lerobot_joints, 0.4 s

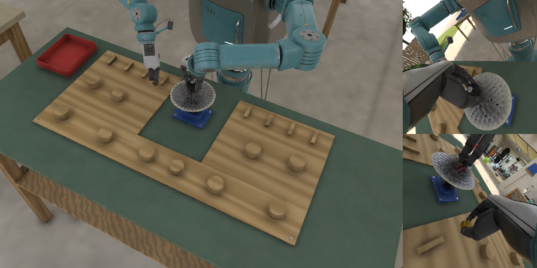R joints 118 29 -114 112 68 -42 51, 507 -25 72, 0 0 -100, 70 71 0, 8, tips 15 31 124, 15 63 125, 7 45 63. L joints 110 40 -92 85 132 -79 -71, 501 139 147, -1 -2 -100, 40 91 -3, 34, tips 16 -22 124, 24 -71 126, 6 -71 126. Torso joints 218. Base. Camera 1160 662 960, -50 -36 -79, -61 79 2
{"right_j1.pos": 118.3, "right_j2.pos": 28.8, "right_j3.pos": -113.6, "right_j4.pos": 111.7, "right_j5.pos": 68.3, "right_j6.pos": -42.4, "right_j7.pos": 50.5, "right_grip.pos": 9, "right_thumb_x.pos": 15.2, "right_thumb_y.pos": 30.7, "right_thumb_z.pos": 124.0, "right_index_x.pos": 15.2, "right_index_y.pos": 63.3, "right_index_z.pos": 125.0, "right_middle_x.pos": 6.6, "right_middle_y.pos": 44.7, "right_middle_z.pos": 62.7, "left_j1.pos": 109.5, "left_j2.pos": 39.5, "left_j3.pos": -92.2, "left_j4.pos": 84.8, "left_j5.pos": 131.7, "left_j6.pos": -79.4, "left_j7.pos": -71.0, "left_grip.pos": 36, "left_thumb_x.pos": 15.8, "left_thumb_y.pos": -21.8, "left_thumb_z.pos": 124.4, "left_index_x.pos": 23.7, "left_index_y.pos": -70.6, "left_index_z.pos": 125.7, "left_middle_x.pos": 6.1, "left_middle_y.pos": -71.2, "left_middle_z.pos": 125.6, "t1.pos": 218.1, "forward.pos": 0.0, "left.pos": 0.0, "turn_left.pos": 0.0}

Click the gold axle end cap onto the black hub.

{"right_j1.pos": 118.1, "right_j2.pos": 28.7, "right_j3.pos": -113.7, "right_j4.pos": 111.6, "right_j5.pos": 68.2, "right_j6.pos": -42.2, "right_j7.pos": 50.5, "right_grip.pos": 0, "right_thumb_x.pos": 16.4, "right_thumb_y.pos": 47.7, "right_thumb_z.pos": 118.1, "right_index_x.pos": 17.8, "right_index_y.pos": 45.9, "right_index_z.pos": 119.2, "right_middle_x.pos": 6.6, "right_middle_y.pos": 44.7, "right_middle_z.pos": 62.6, "left_j1.pos": 107.7, "left_j2.pos": 22.0, "left_j3.pos": -90.5, "left_j4.pos": 63.8, "left_j5.pos": 129.7, "left_j6.pos": -110.0, "left_j7.pos": -110.4, "left_grip.pos": 21, "left_thumb_x.pos": 15.2, "left_thumb_y.pos": -27.2, "left_thumb_z.pos": 123.5, "left_index_x.pos": 23.9, "left_index_y.pos": -67.5, "left_index_z.pos": 125.0, "left_middle_x.pos": 6.0, "left_middle_y.pos": -70.0, "left_middle_z.pos": 125.3, "t1.pos": 218.9, "forward.pos": 0.0, "left.pos": 0.2, "turn_left.pos": 0.0}
